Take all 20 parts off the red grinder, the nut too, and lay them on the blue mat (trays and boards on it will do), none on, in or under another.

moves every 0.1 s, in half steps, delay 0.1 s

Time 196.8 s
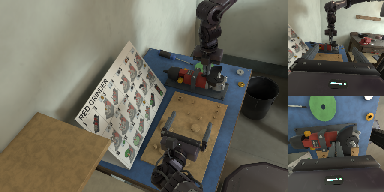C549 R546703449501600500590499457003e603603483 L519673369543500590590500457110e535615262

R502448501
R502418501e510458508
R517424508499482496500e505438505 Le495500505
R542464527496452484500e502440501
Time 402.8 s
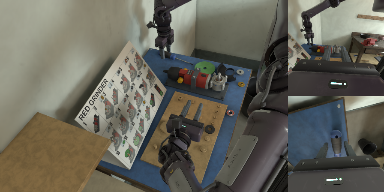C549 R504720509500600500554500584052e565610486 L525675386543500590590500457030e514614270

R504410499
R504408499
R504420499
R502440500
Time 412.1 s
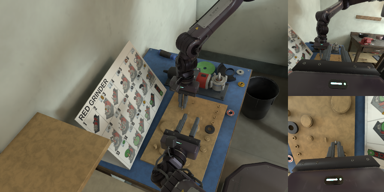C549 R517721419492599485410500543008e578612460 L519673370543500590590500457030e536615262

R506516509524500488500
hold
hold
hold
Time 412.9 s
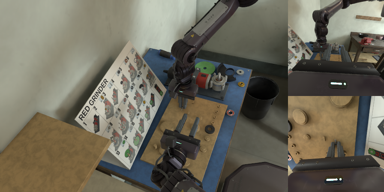C549 R517723420498600496410500543013e574613453 L519673370543500590590500457030e536615262

hold
hold
hold
R502486501
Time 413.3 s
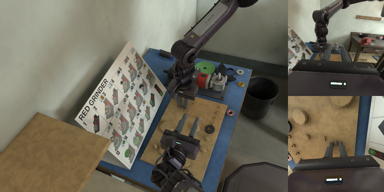C549 R517723420498600496410500543019e574613453 L519673370543500590590500457030e536615262

R502468501
R512450507500508500500
R532438519500526500500
R553436532502546500500
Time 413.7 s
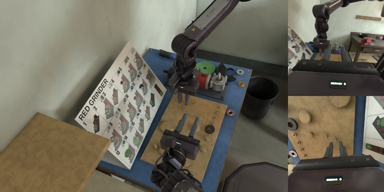C549 R520713422498600496414500551019e577607460 L519673370543500590590500457030e536615262

R573440544501564498500e552474565
R585448551501576498500
R592458553503582497500
R589470550503580495500
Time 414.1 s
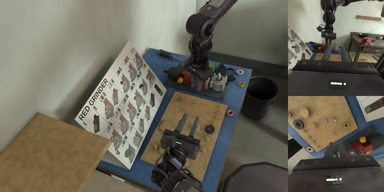C549 R537702432497600499453500589019e592603475 L519673370543500590590500457030e536615262

R580486546501572496500
R560508534499554496500
R535528518500530498500
R516536506500512498500
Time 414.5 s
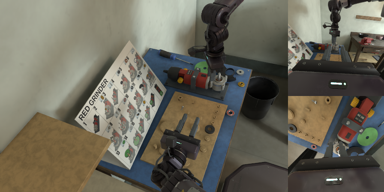C549 R550703440499600500492500600019e603605482 L520673370543500590590500457030e536615262

R505530503
R502518501
R504508499
R504502499
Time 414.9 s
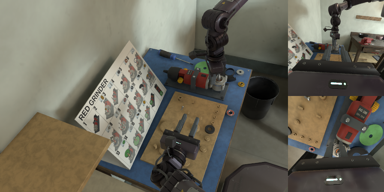C549 R550708440500600500494500600019e603607482 L519673370543500590590500457030e536615262

hold
hold
R502498500500500500497
R502498500500500500496
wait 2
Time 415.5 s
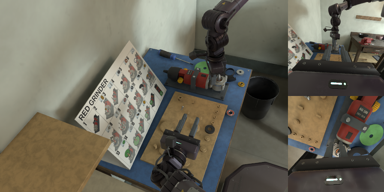C549 R550708440500600500494500600018e603607482 L519673370543500590590500457030e536615262

R502500501500500500497
hold
R502500500500500500497
R502498500
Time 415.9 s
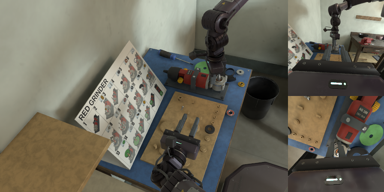C549 R550708440500600500494500600008e603607481 L519673370543500590590500457030e536615262

hold
hold
R502500501500488502500
R502500501500466502500
R502498501500448500500
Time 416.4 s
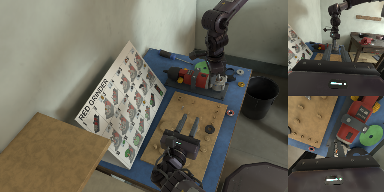C549 R550708440500600500487500599008e603607482 L519673370543500590590500457030e536615262

R502498501500436500500e486484495
R500500502500440500500
R500498502500458500500
R502492501500476500500
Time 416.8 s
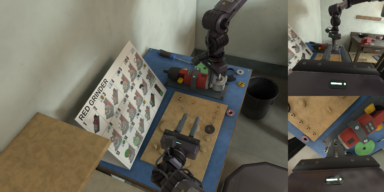C549 R550708440500600500446500584008e601604481 L519673370543500590590500457030e536615262

R502482501500488500500
R503464503
R500444506500500502500
R486444528498508507500
